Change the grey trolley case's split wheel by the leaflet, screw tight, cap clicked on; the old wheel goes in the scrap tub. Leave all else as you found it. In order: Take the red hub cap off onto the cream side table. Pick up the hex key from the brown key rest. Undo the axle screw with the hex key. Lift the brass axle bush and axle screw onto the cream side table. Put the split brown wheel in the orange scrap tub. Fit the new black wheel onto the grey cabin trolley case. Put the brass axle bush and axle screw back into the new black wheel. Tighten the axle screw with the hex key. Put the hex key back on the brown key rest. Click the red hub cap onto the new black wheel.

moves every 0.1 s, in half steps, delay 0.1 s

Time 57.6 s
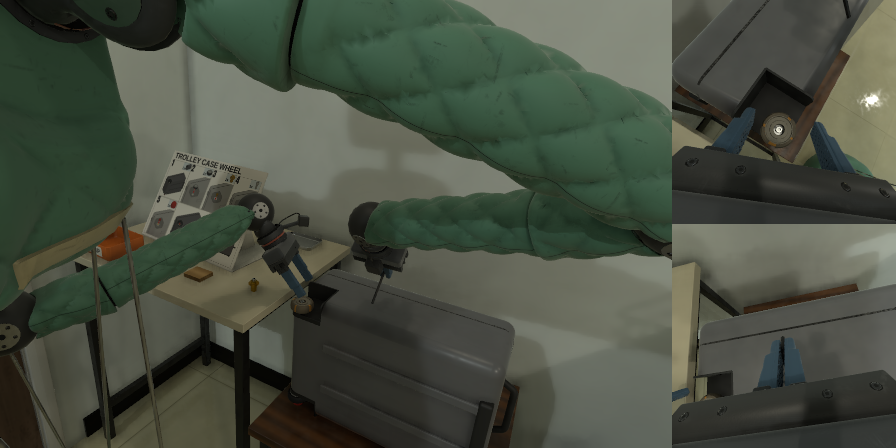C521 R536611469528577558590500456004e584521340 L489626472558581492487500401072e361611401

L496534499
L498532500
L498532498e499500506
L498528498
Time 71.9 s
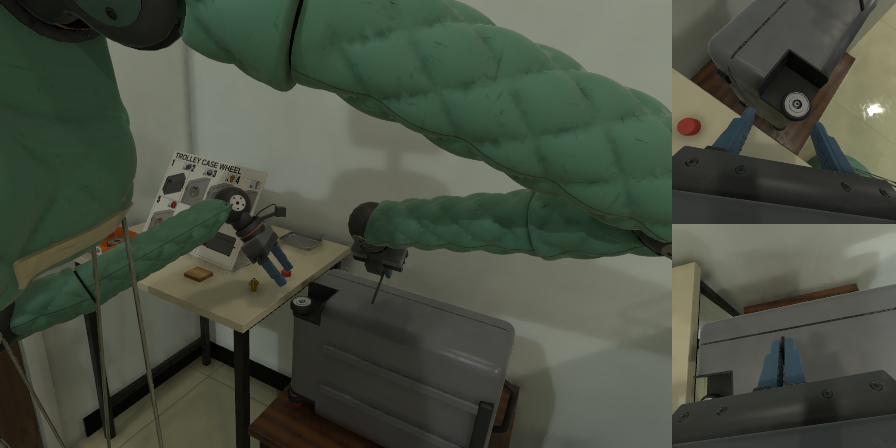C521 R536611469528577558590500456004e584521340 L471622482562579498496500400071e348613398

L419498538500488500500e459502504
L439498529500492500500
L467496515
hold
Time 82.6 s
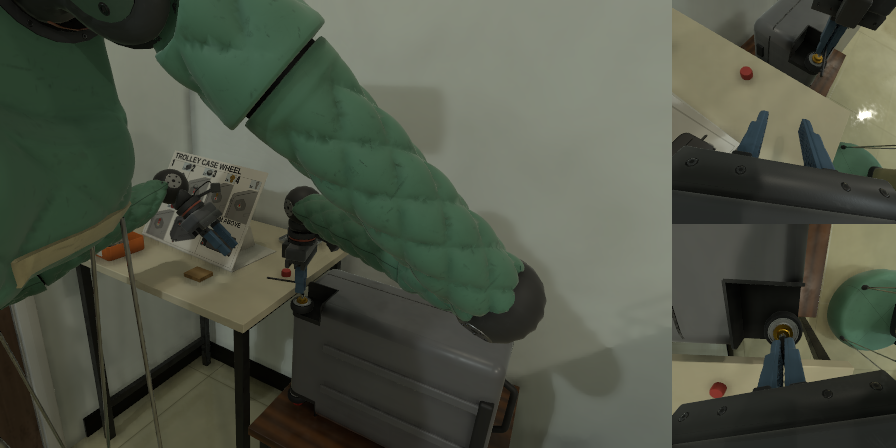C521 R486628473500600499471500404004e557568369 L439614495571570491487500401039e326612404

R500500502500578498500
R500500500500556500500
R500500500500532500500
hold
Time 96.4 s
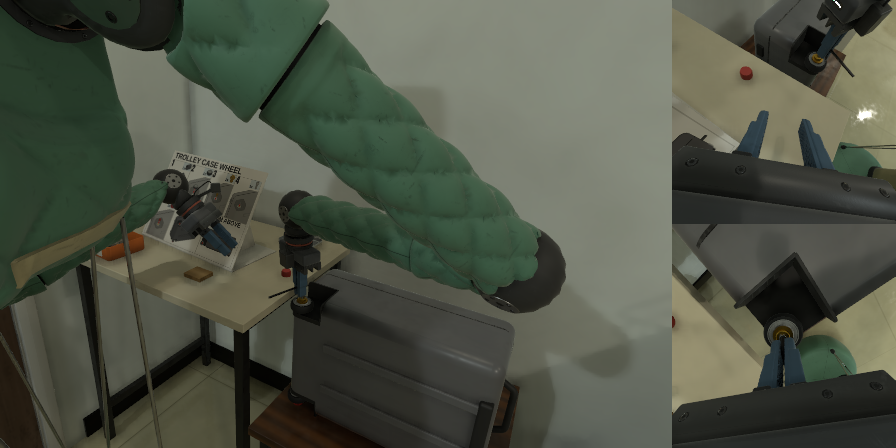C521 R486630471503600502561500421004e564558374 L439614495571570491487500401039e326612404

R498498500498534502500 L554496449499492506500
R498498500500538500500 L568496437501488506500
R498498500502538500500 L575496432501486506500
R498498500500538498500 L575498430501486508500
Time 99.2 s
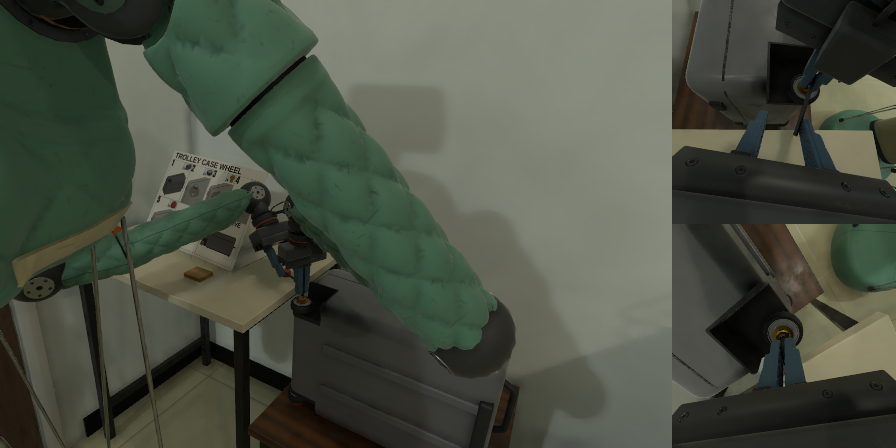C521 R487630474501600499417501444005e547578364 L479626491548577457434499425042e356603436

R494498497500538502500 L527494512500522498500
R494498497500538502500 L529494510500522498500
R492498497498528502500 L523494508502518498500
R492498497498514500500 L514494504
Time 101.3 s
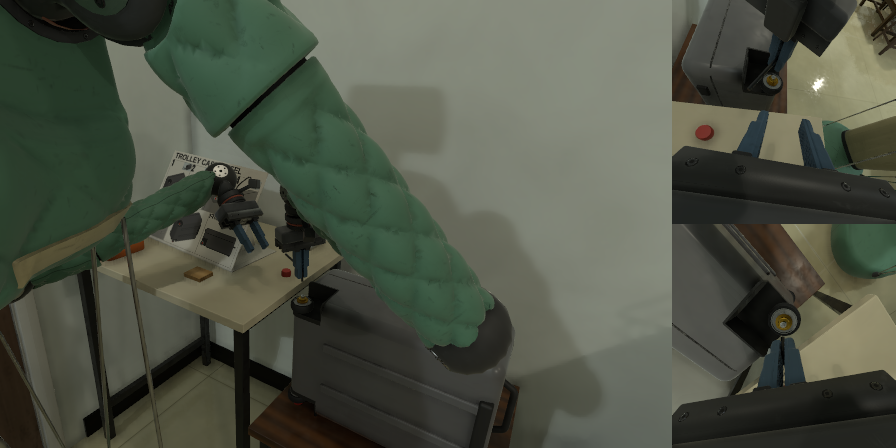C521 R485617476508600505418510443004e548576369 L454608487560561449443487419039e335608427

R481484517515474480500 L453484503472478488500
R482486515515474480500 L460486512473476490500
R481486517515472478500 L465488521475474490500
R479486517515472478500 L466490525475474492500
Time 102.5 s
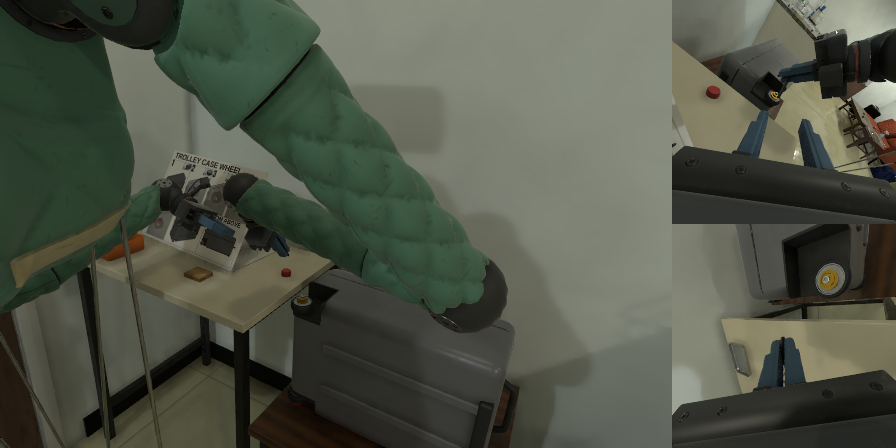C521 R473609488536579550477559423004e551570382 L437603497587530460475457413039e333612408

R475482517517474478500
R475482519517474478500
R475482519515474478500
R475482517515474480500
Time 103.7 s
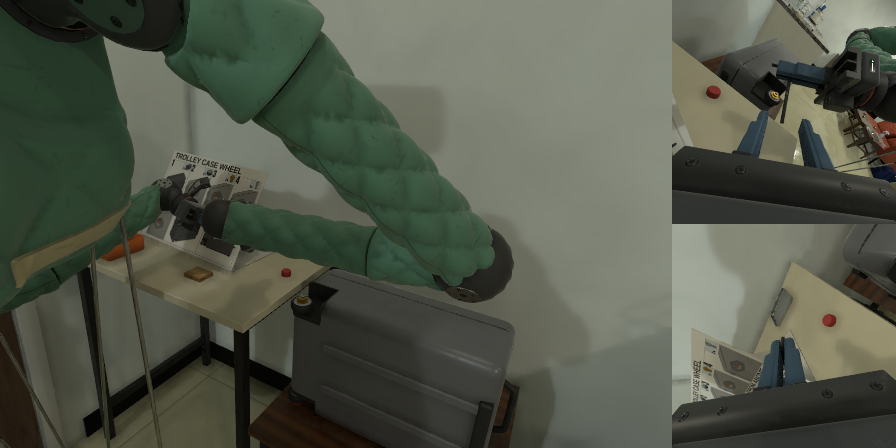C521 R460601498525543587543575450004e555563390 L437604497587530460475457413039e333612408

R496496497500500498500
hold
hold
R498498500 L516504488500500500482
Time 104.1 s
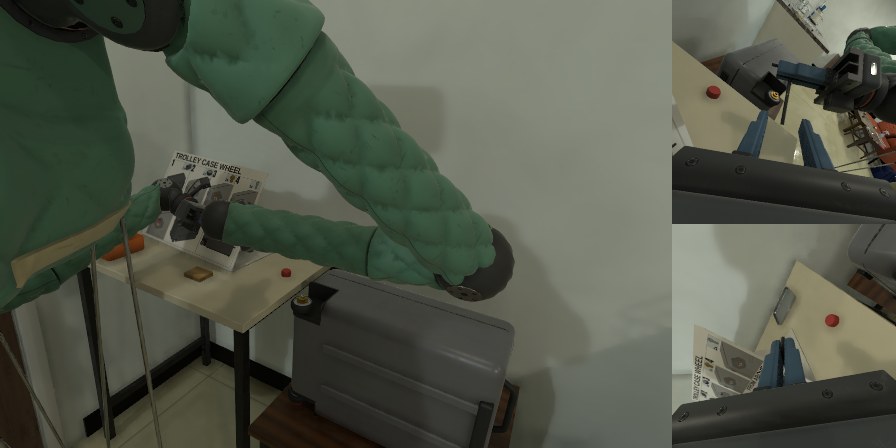C521 R460600498525543587544575450004e555563390 L437603497587530460475457413039e333612408

L535510479
L542510478500500498500
L535508481
L520504489
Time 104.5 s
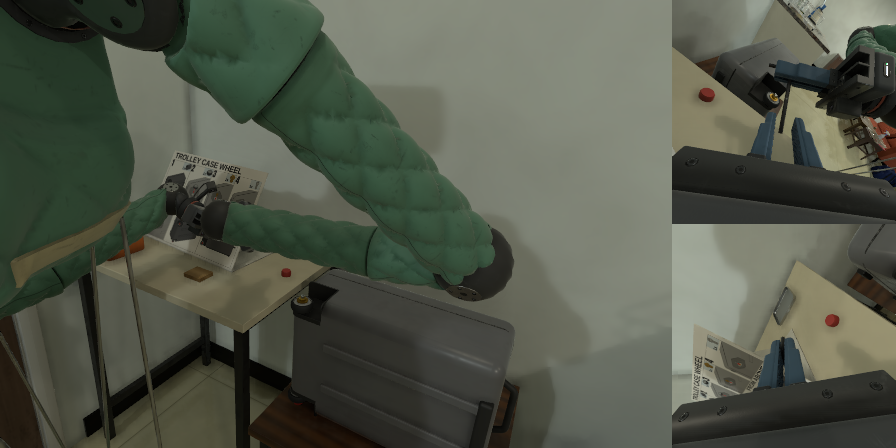C521 R460601498525543587544575450004e555563390 L444606493587529460475457413021e337612405

hold
hold
hold
L498498500500500500478
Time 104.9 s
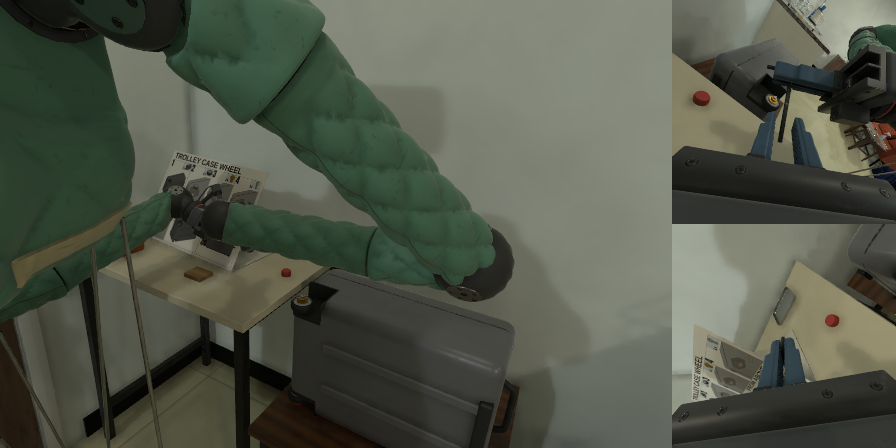C521 R460601498525543587544575450004e554563390 L446606492587529461475457413021e337612405

hold
L498496498
hold
hold
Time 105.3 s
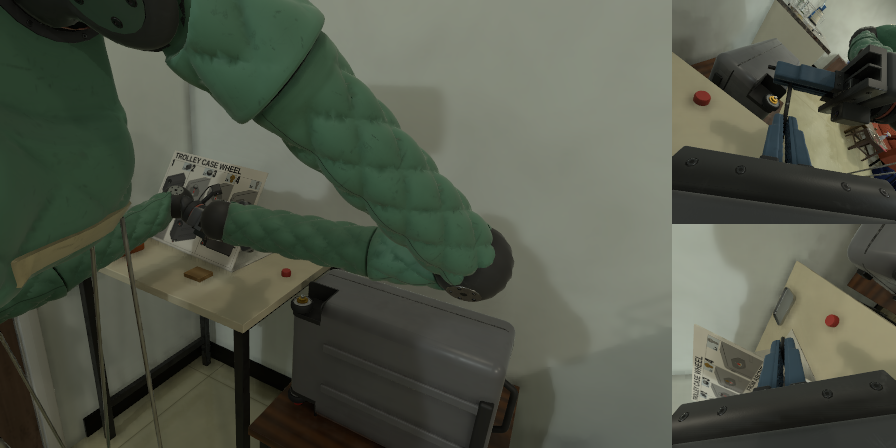C521 R460601498526542587544575450004e554563390 L446606492587529461475457413004e337612405

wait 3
L498496498
hold
hold
R498498500500500500540
R498498500500500500540
R498498500500500500536
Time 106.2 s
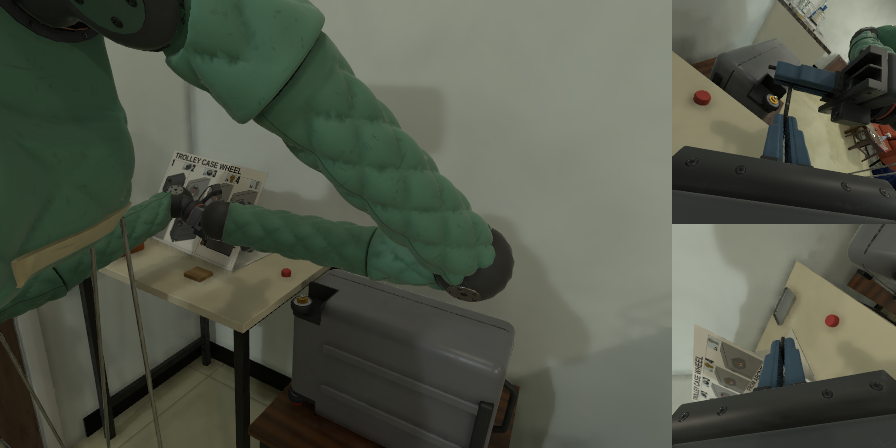C521 R460601498526542587544575450021e554563390 L446606492587529461475457413004e337612405

hold
hold
hold
R502488488498498500500 L488502502504502503500
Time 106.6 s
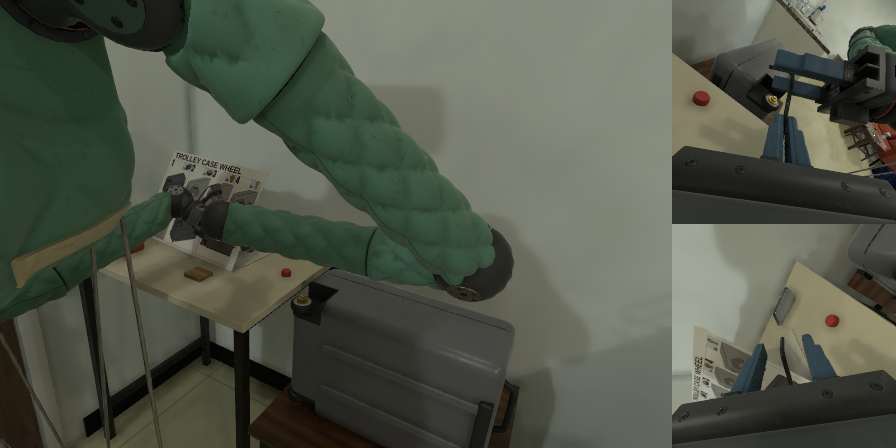C521 R460601498526543587544575450046e554563390 L446606492587529461475457413004e337612405

R512474472496498497500 L467510507513508508500
R518478474489496492500 L445516514521512511500e460492537
R516504498480494487500 L433520518526514514500
R513526522472492484500 L424524521530516519500
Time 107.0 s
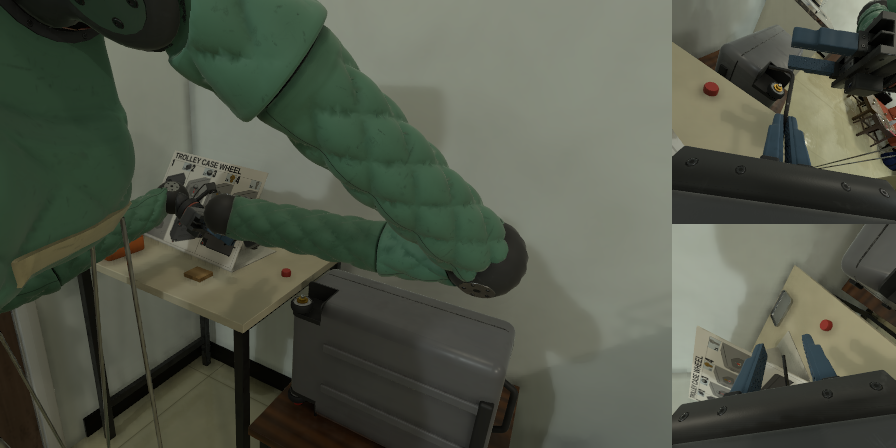C521 R463598495525548584549568446046e558559389 L436610495581541459471467410004e329611411

R513536532470492481500 L424526523530518519500
R513538532470490481500 L425526525530518519500
R514536530470490481500 L426524523530518519500
R514534530468492481500 L424522521530518519500
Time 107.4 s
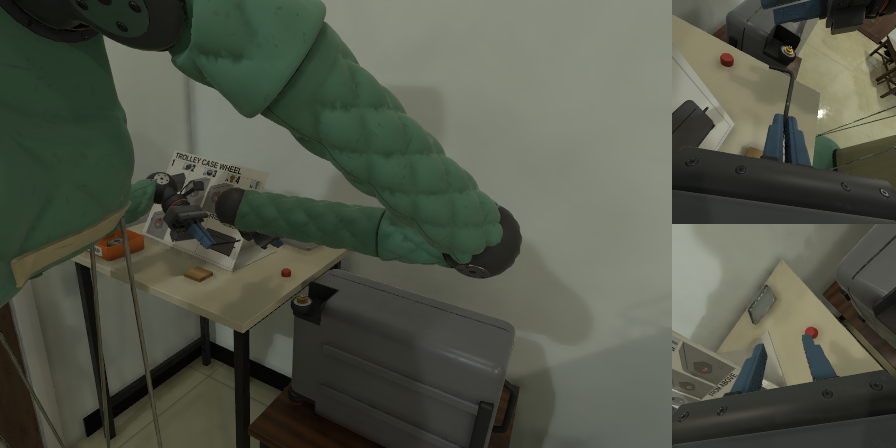C521 R467607502528562573561548437046e558555397 L420616501569561461463483409004e313607419

R512534530470492481500 L424522521530516517500
R514534530470492481500 L426526523530516517500
R516534529470492481500 L432530522528516516500
R514534530470490483500e482480556 L447534518520512513500
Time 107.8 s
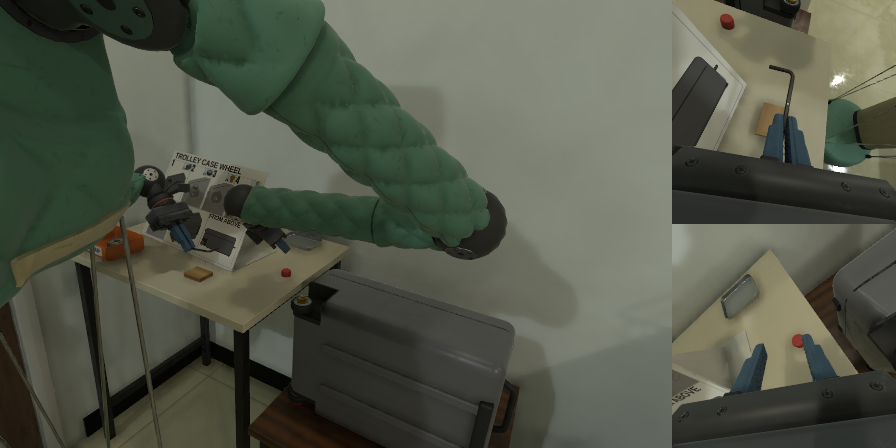C521 R470615509533573560570524433046e555552407 L405622506556576468453497412004e299602424

R516534531470490483500 L470540510511506506500
R514528526474492484500 L490534502504502503500
R511524520478494487500 L498518498
R508514511485496492500
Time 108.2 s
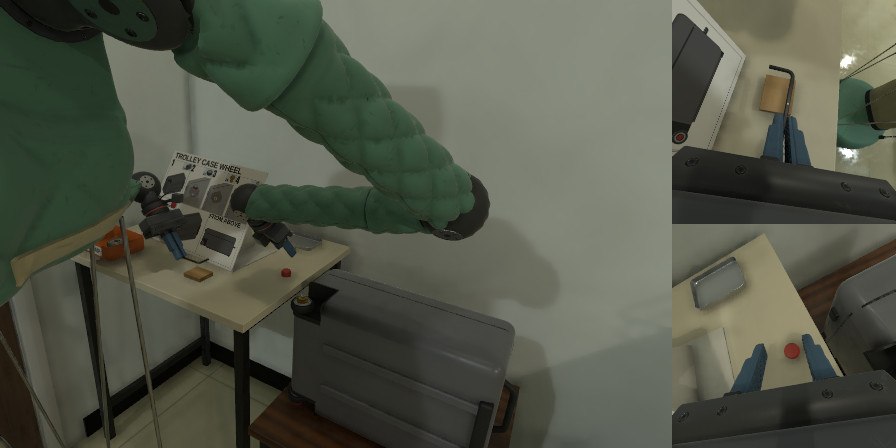C521 R473622515538579549575505434046e552550415 L401629507553579470450500413004e296601424

hold
hold
hold
hold
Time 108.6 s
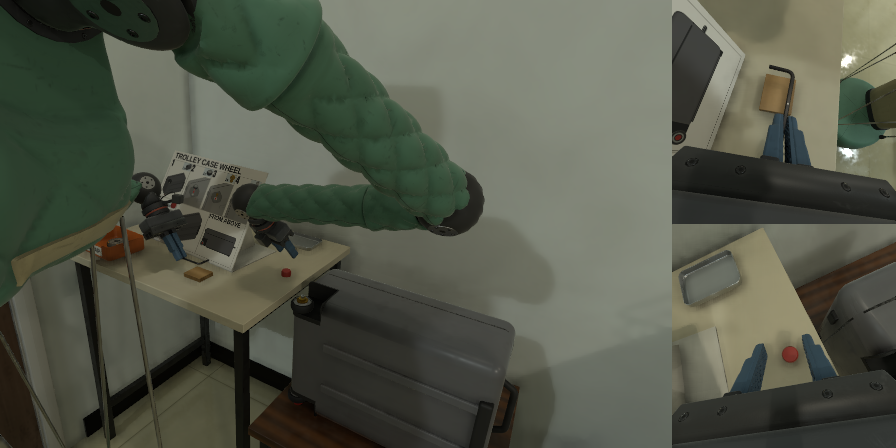C521 R473623516539580546576500435046e551549418 L401629507553579470451500413004e296601424

hold
hold
R502498498 L502498500
hold
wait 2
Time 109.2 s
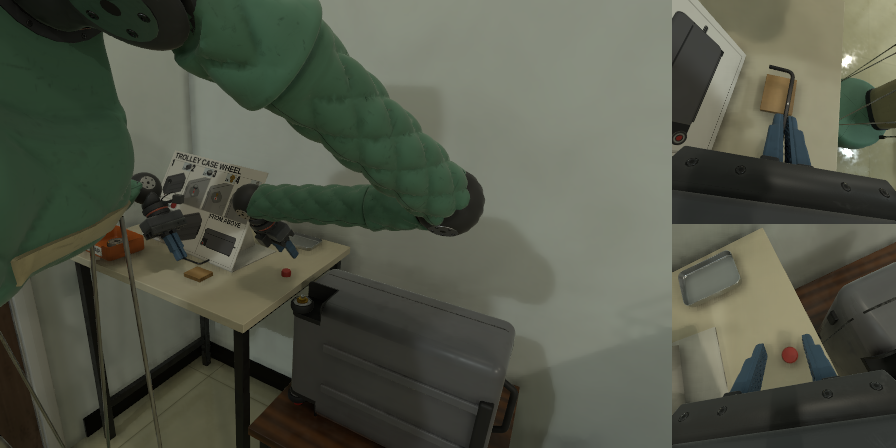C521 R474623516539580546576500435046e551549418 L402629507553579470451500413004e297601424

R500516498 L498508498502500500500
R500536498 L498518498
R501546496 L498524498
R500544498 L498522498
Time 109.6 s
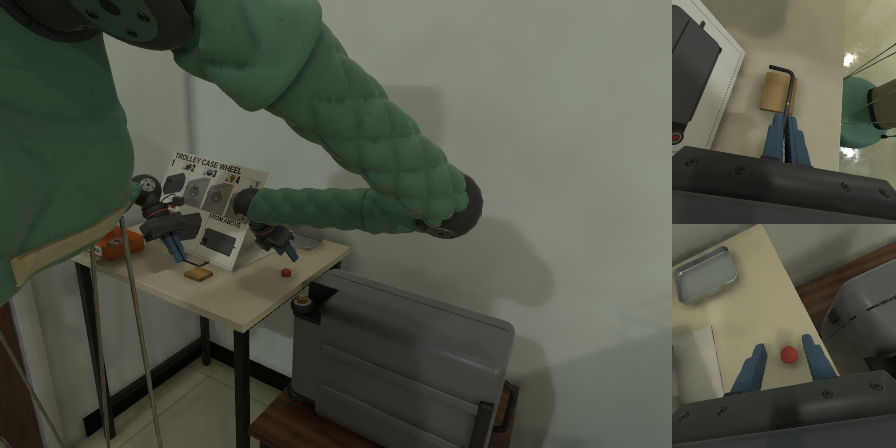C521 R474628516539580546576500435046e549551417 L401632507553580470451500413004e297601423

R500544498500500498500 L498522498
R500540498 L500520498
R498522498 L500512498
hold
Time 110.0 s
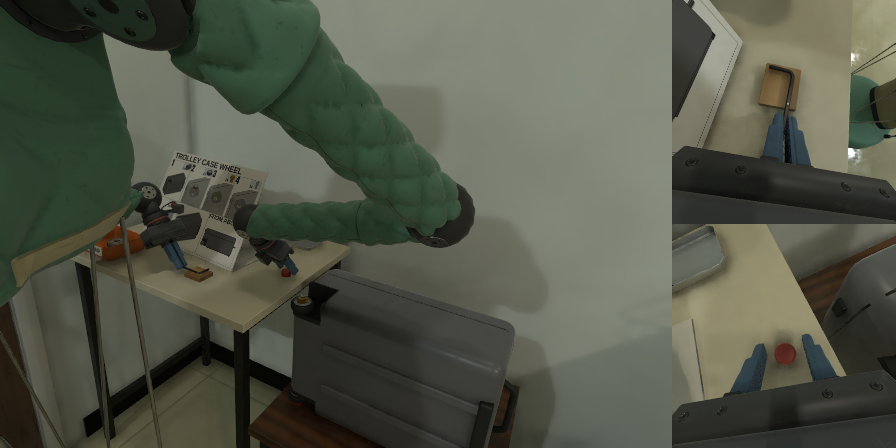C521 R474638516540580545576499435046e547555417 L401637507553580470451500413004e297602422

R500496498 L498498498502500500500
hold
R500498498502500500460 L500498498500500500525
R500498498502500500460
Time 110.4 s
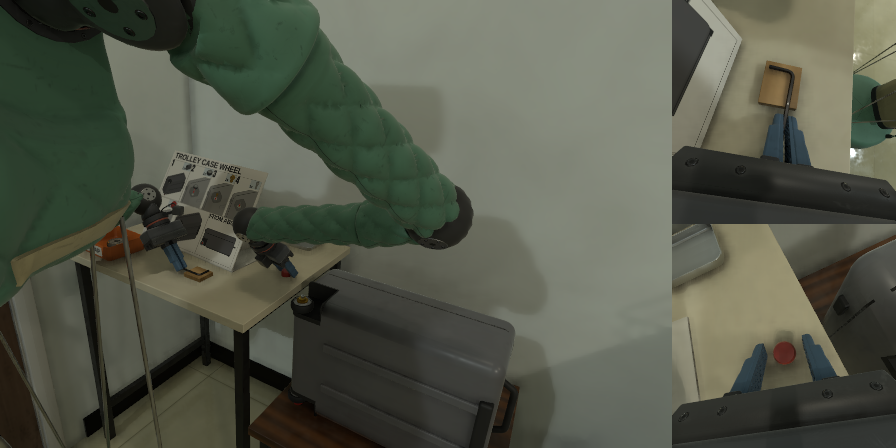C521 R474638516540580546576499435046e547555417 L401637507553580471451501413004e297602422

R500498498500500500460
R500496498500500500466
L500496498
hold
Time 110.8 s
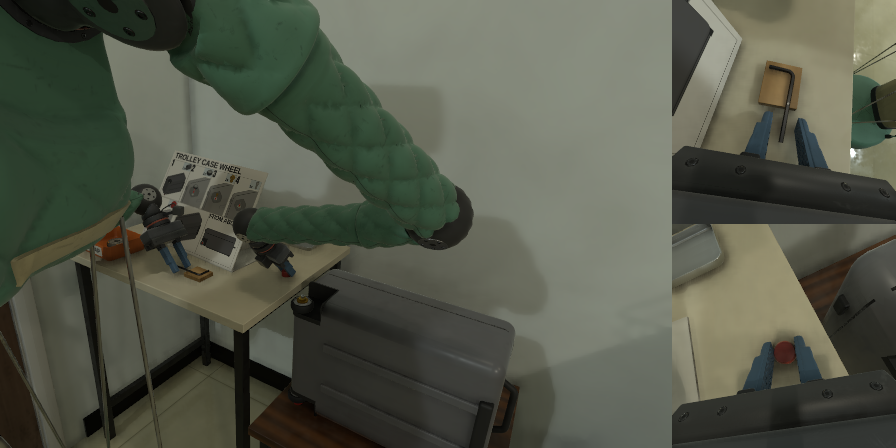C521 R474638515540579546576500435027e547555416 L401637507553580471451501413029e297602422

R500492498 L500492498
R500466498 L498466498
R501438494500502500500 L497438493
R510422473500504500500 L490420474
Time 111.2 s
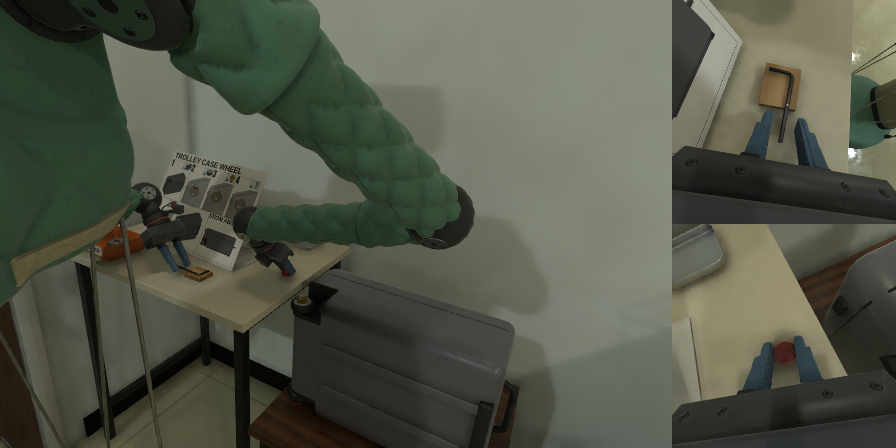C521 R474633515540579546576500435027e549553416 L401633507553580471451501413029e296601423

R518430444500506500500 L479420450498500498500
R530454420500508500500 L468432429497500495500e470500459
R535480402500510500500 L466444418497500493500
R538498392500512500500e540492437 L469462427497500495500
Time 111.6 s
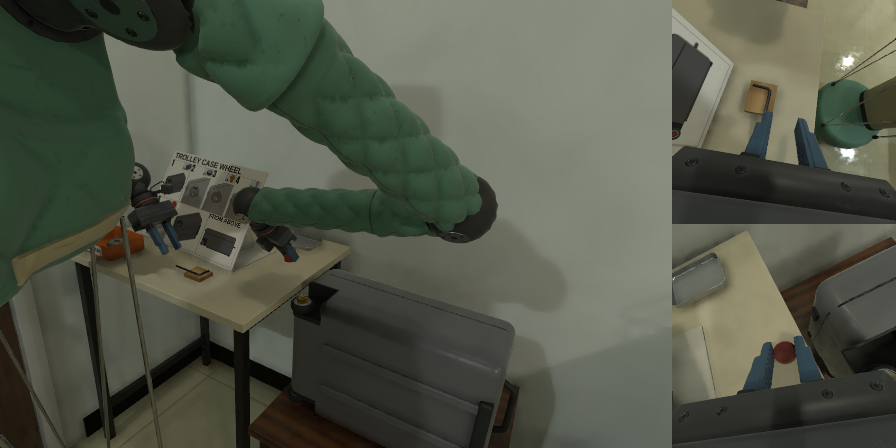C521 R479621503541580544573500431026e558549406 L396618496554578470451501413029e288600414

R540500393498512500500 L476472444497500495500
R539502399498510500500 L488486472
R534508406500510498500
R524522435500508498500 L500498500
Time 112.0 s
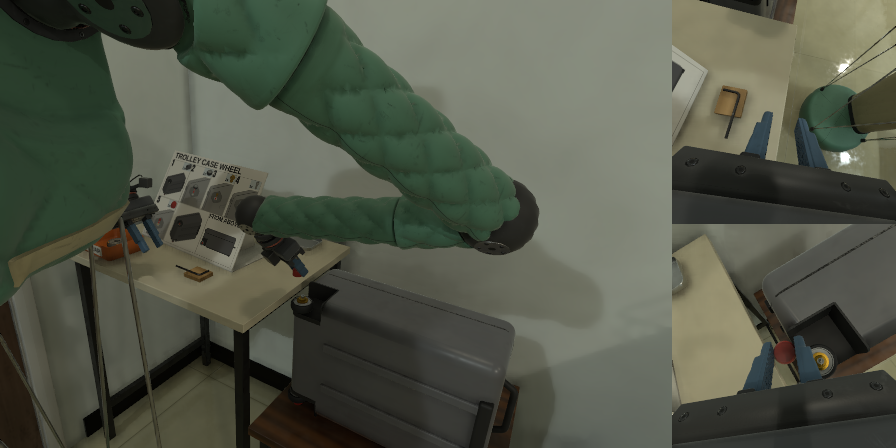C521 R487622480545580541567500426026e566547392 L392613487556577469451501413029e284599408

R511534465
R504526486
hold
hold
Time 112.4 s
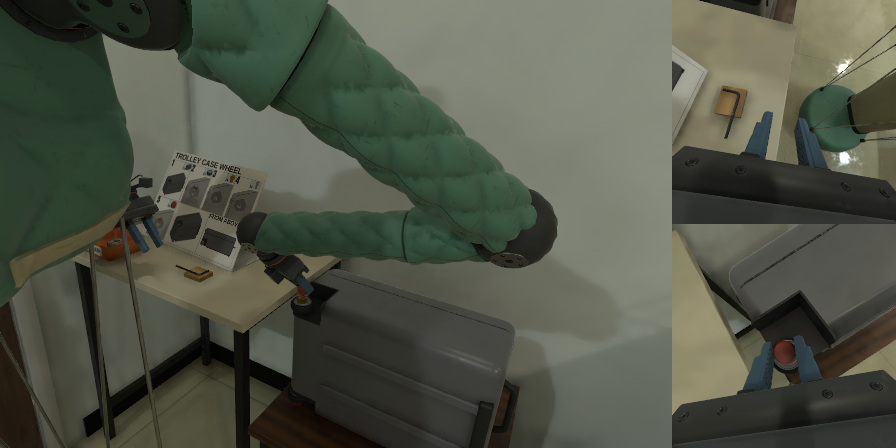C521 R489627474546579539565500424026e566548388 L392613487556577469451501413029e284599408

hold
hold
L498498498
R498496500
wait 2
L498498498
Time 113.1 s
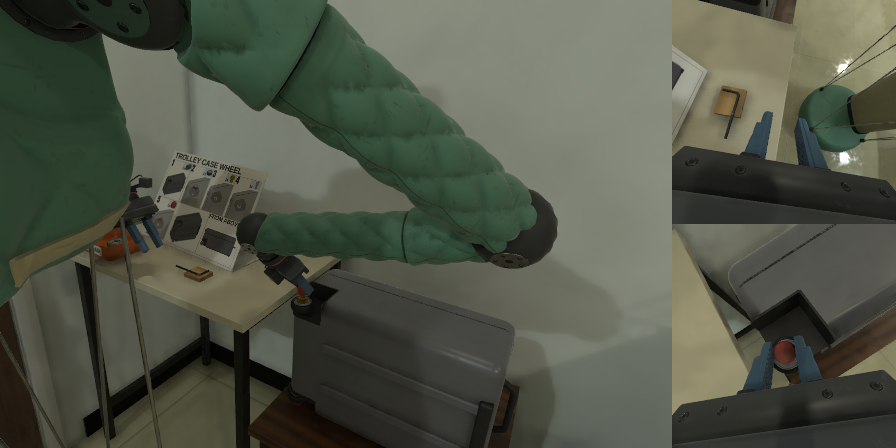C521 R489627474546579539565500424026e566548388 L392613487556577469451501413029e284599408

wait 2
R500506500
R500516500500500502500
R498516500
R498512500500500500500
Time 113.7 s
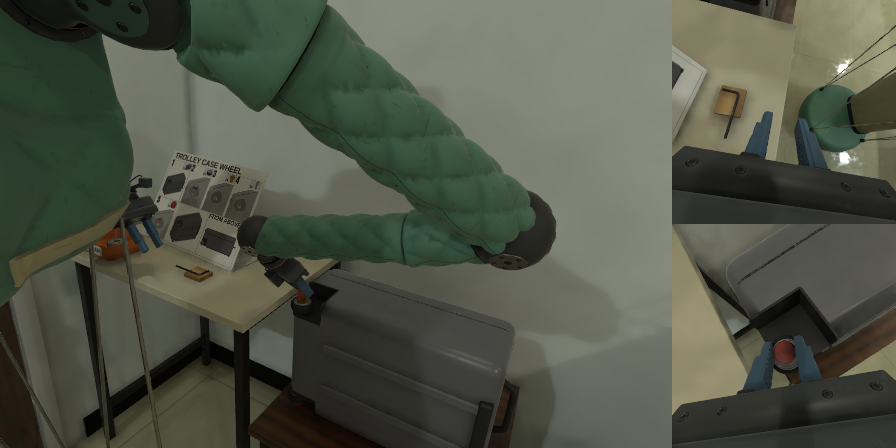C521 R489630474546580539565500424026e566549388 L392613487556577469451501413029e284599408

R498510498
R498510498
R498510498
R498508498
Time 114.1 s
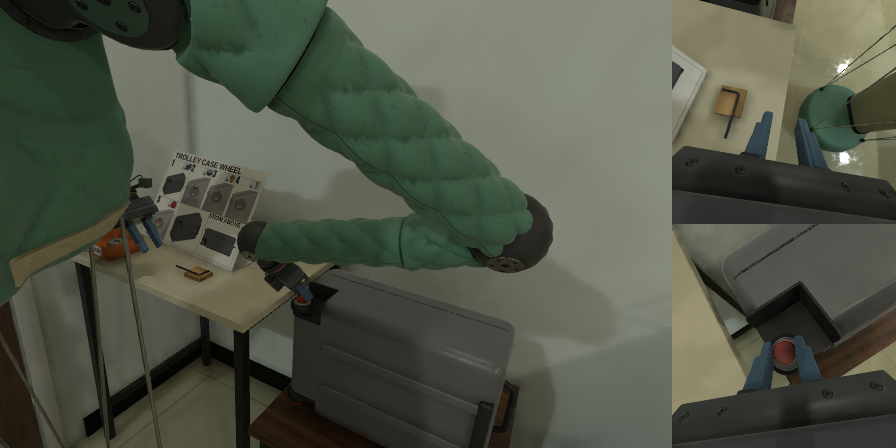C521 R489632474546579539565500424027e565550388 L392613487556577469451501413029e284599408

R498512498
R500514498
R500514498
hold
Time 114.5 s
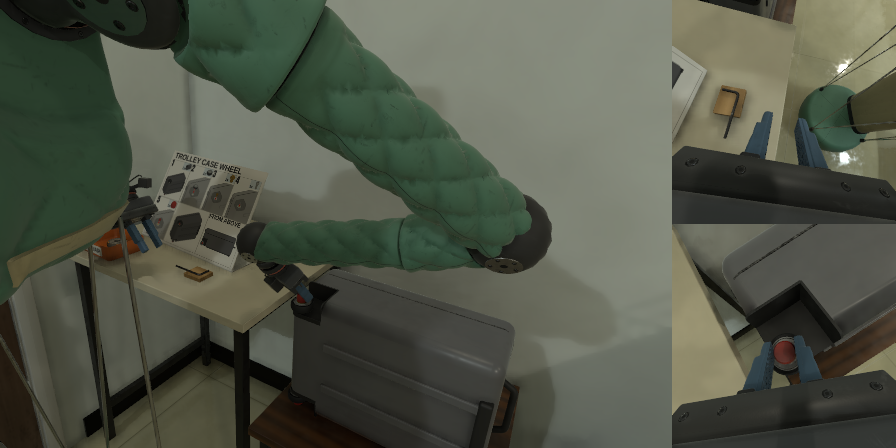C521 R489632474546579540565500424027e565550388 L392613486556577469451501413029e284599408

hold
hold
R500506498
R500498498
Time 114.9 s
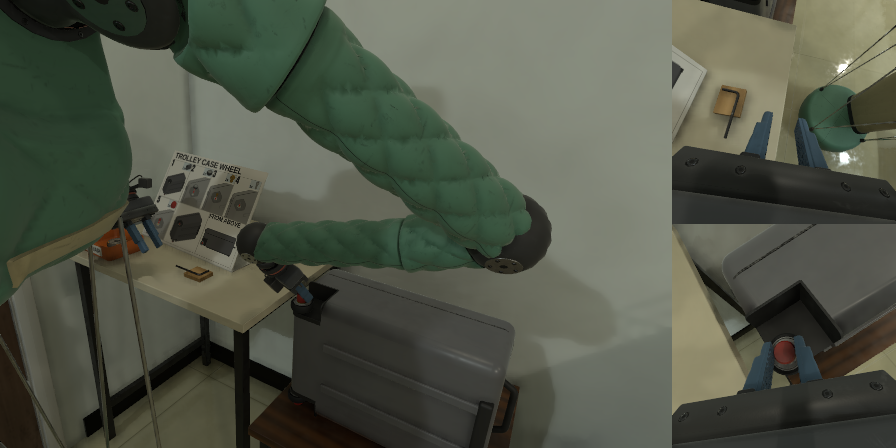C521 R489632474546579540565500424026e565550388 L392613487556577469451501413029e284599408

R500496498
R500492498 L498496498
hold
hold
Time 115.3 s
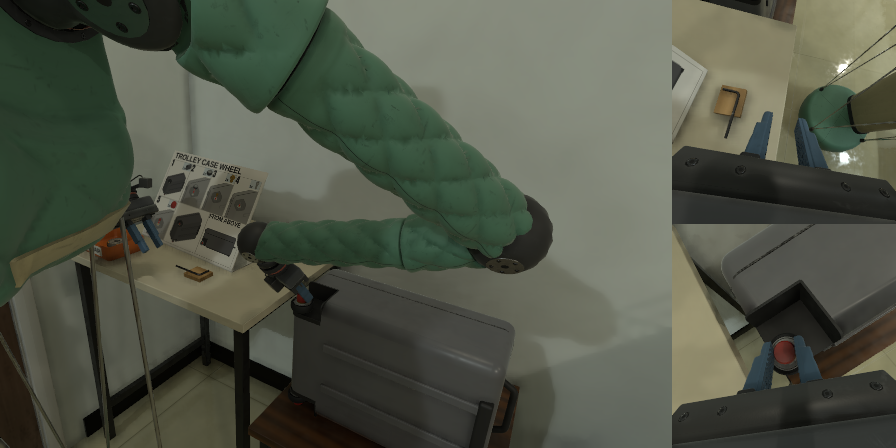C521 R489632474546580539565500424026e565550388 L392613487556577469451501413029e284599408

hold
hold
R500492498500500500520
hold
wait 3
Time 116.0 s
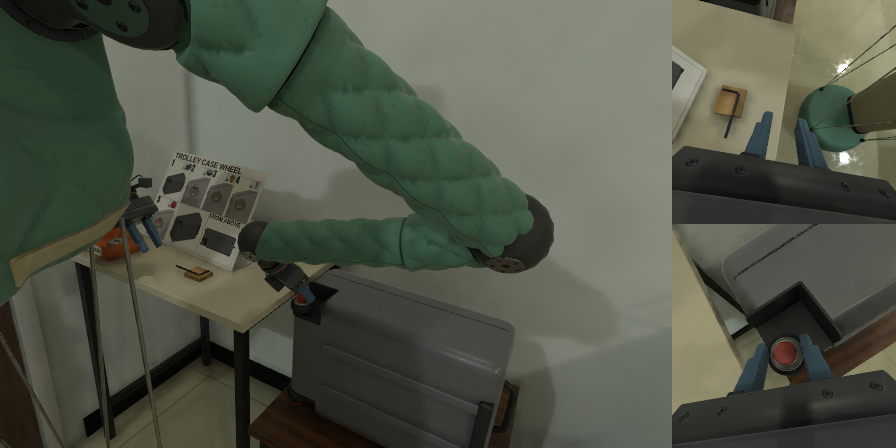C521 R489632474546580539565500424046e565550388 L392613487556577469451501413029e284599408

hold
R498482498
R497450495
R493428479502502498500e516476502
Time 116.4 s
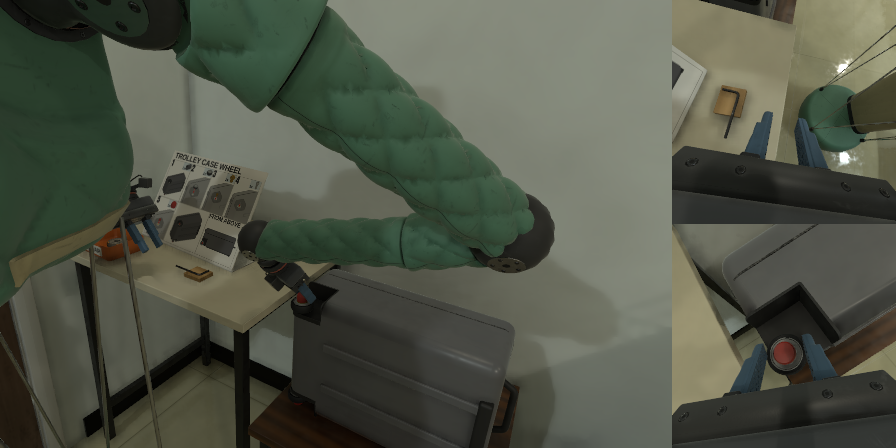C521 R489629474545580539565500424046e566548388 L392613487556577469451500413029e284599408

R489424450503502494500
R486434433505502495500
R485454437505500497500
R489474452503500496500
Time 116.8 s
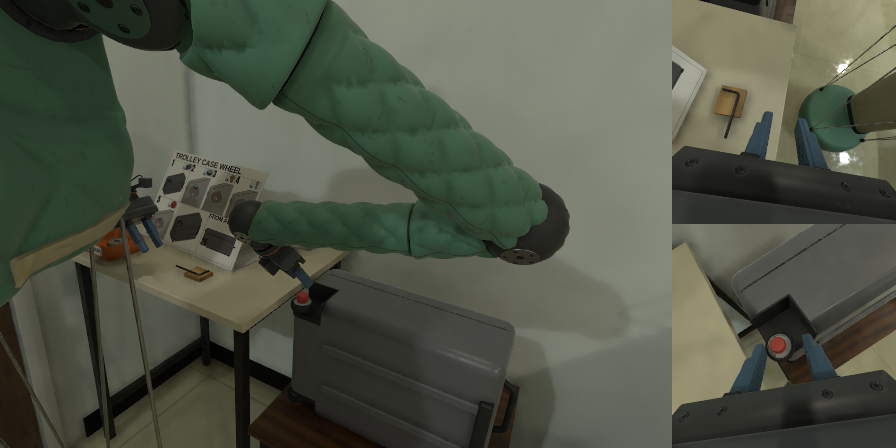C521 R487616466548578541565500424046e569545385 L392613487556577469451501413029e284599408

R495488479
R499496496
hold
hold
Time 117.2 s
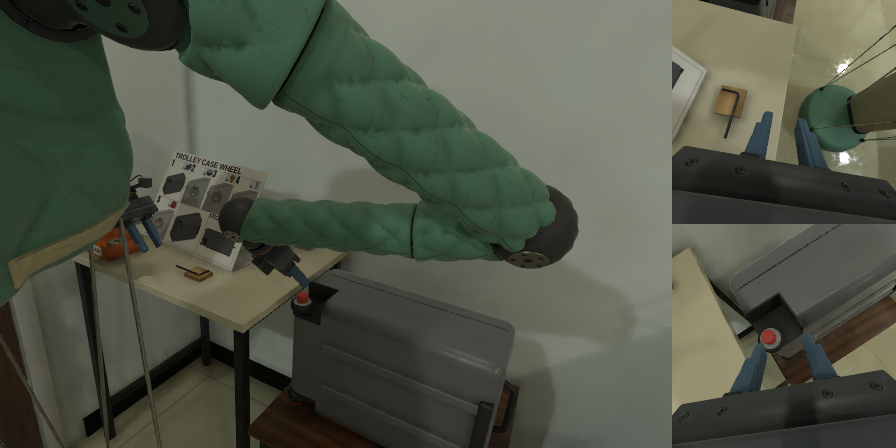C521 R486613460549577542565500424046e570545383 L392613487556577469451500413029e284599408

hold
hold
hold
hold
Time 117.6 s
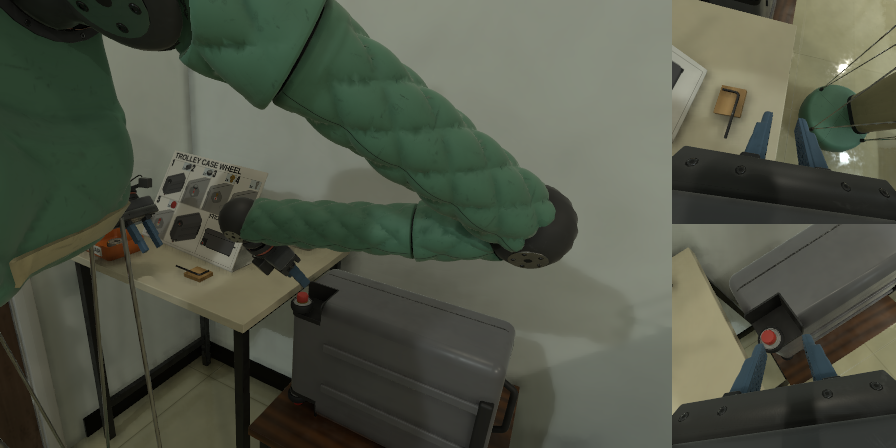C521 R486613460549577541565500424046e570545383 L392613487556577469451501413029e284599408

hold
hold
hold
hold
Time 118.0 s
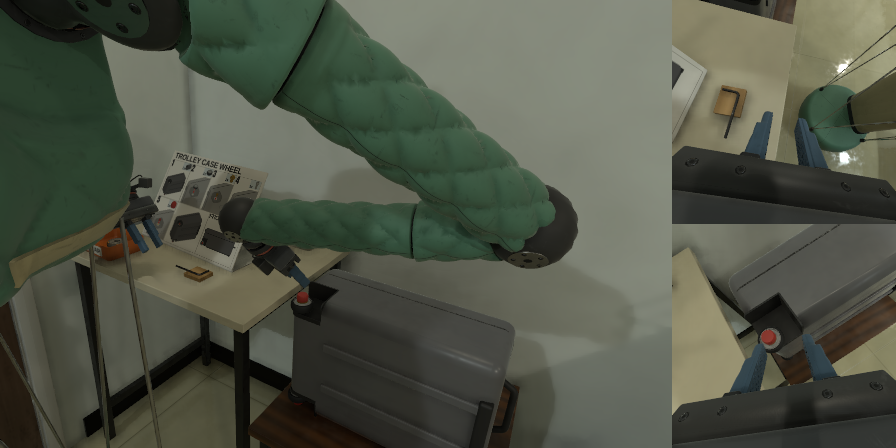C521 R486613460549577541565500424046e570545383 L392613487556577469451501413029e284599408

done
